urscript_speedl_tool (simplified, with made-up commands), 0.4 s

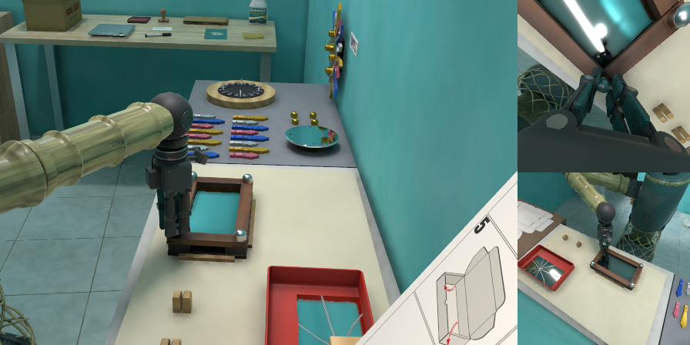R -151 607 964, 0 100 0, 46 0 -89, 21. Base. Camera 694, 2 45 89, 100 -3 0

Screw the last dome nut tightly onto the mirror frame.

speedl(in_tool([-0.001, 0.000, 0.006, 0.00, 0.00, 0.00]), a=5)
rq_move(219)
set_base([0.000, 0.000, 0.000])
